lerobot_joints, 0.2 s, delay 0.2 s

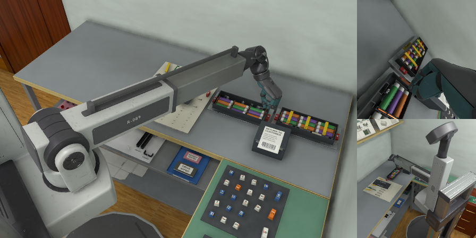R joints -2 82 303 -35 -82 68, 835 -74 78, -24 -3 -97, 40 -91 -8, 0, tips 21 40 122, 21 53 120, 6 36 87, -9 31 79, -18 32 70. Torso joints 692. Base. Camera -8 -618 1030, 40 55 -73, 80 -60 -2
{"j1.pos": -1.9, "j2.pos": 82.1, "j3.pos": 302.9, "j4.pos": -35.2, "j5.pos": -81.8, "j6.pos": 68.2, "grip.pos": 0, "thumb_x.pos": 21.3, "thumb_y.pos": 40.2, "thumb_z.pos": 122.0, "index_x.pos": 21.1, "index_y.pos": 52.9, "index_z.pos": 120.4, "middle_x.pos": 6.3, "middle_y.pos": 36.4, "middle_z.pos": 86.7, "ring_x.pos": -8.8, "ring_y.pos": 31.4, "ring_z.pos": 78.6, "little_x.pos": -18.3, "little_y.pos": 32.3, "little_z.pos": 70.2, "t1.pos": 691.8, "forward.pos": 0.0, "left.pos": 0.0, "turn_left.pos": 0.0}

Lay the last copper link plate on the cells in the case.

{"j1.pos": -0.9, "j2.pos": 81.0, "j3.pos": 313.1, "j4.pos": -32.1, "j5.pos": -82.0, "j6.pos": 65.4, "grip.pos": 0, "thumb_x.pos": 22.5, "thumb_y.pos": 47.6, "thumb_z.pos": 119.2, "index_x.pos": 20.6, "index_y.pos": 46.6, "index_z.pos": 118.1, "middle_x.pos": 6.3, "middle_y.pos": 36.5, "middle_z.pos": 86.3, "ring_x.pos": -9.2, "ring_y.pos": 31.5, "ring_z.pos": 77.7, "little_x.pos": -17.5, "little_y.pos": 32.2, "little_z.pos": 69.9, "t1.pos": 691.8, "forward.pos": -0.1, "left.pos": -0.1, "turn_left.pos": 0.0}
